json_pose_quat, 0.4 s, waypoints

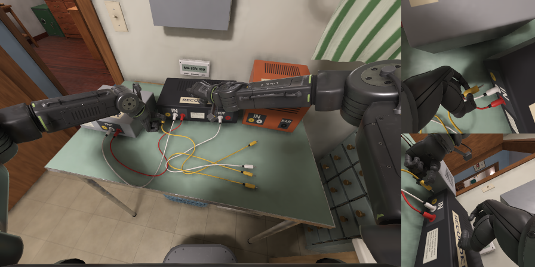R 639 17 133, 53 15 -83, 45 78 44, 13, tips 15 21 91, 14 58 91, 5 37 62, -8 34 55, -18 33 50. L 581 148 61, 31 -80 -52, 0 -55 84, 2, tips 15 -28 90, 16 -48 92, 6 -38 53, -8 -34 48, -18 -35 44. Base. Head 0 50. Camera 129 0 527, 64 0 -77, 0 -100 0
{"right": {"position": [0.639, 0.017, 0.133], "rotation": [0.242, 0.291, 0.912, 0.162], "gripper": 0.013, "thumb": [0.015, 0.021, 0.091], "index": [0.014, 0.058, 0.091], "middle": [0.005, 0.037, 0.062], "ring": [-0.008, 0.034, 0.055], "little": [-0.018, 0.033, 0.050]}, "left": {"position": [0.581, 0.148, 0.061], "rotation": [0.471, 0.868, 0.074, 0.140], "gripper": 0.002, "thumb": [0.015, -0.028, 0.090], "index": [0.016, -0.048, 0.092], "middle": [0.006, -0.038, 0.053], "ring": [-0.008, -0.034, 0.048], "little": [-0.018, -0.035, 0.044]}, "base": [0.000, 0.000, 0.000], "head": [-0.002, 0.873]}

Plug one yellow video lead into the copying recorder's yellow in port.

{"right": {"position": [0.690, 0.093, 0.108], "rotation": [0.290, 0.261, 0.906, 0.164], "ring": [-0.008, 0.033, 0.055], "little": [-0.017, 0.033, 0.049]}, "left": {"position": [0.594, 0.146, 0.034], "rotation": [0.470, 0.868, 0.075, 0.139], "gripper": 0.000, "thumb": [0.017, -0.044, 0.082], "index": [0.019, -0.033, 0.083], "little": [-0.018, -0.034, 0.044]}, "head": [0.000, 0.872]}
